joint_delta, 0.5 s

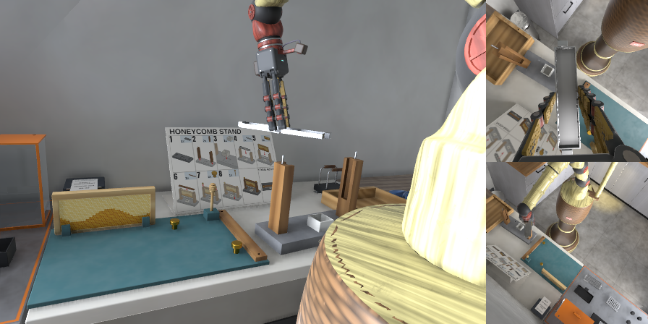R joints 27 30 4 93 -11 65 -38, 526 -298 1189, -26 -6 -96, -28 96 2, 49. Torso joints 387. Base. Camera 23 361 1272, 67 -70 -24, -71 -70 7

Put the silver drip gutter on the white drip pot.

R533478506519446453296491
